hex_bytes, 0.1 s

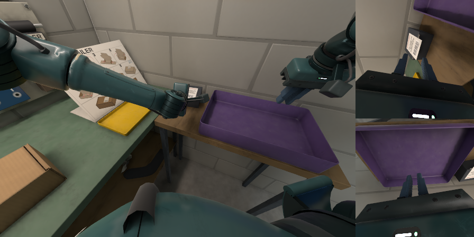R 327 200 306, 8 94 34, -97 0 22, 14. L 31 275 440, 23 43 87, -11 90 -42, 37. Base. Head -13 42. Camera 395, 0 67 74, 100 0 0

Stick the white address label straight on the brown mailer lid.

800800800800800800DF47FF81389B800800800B00800800800800800
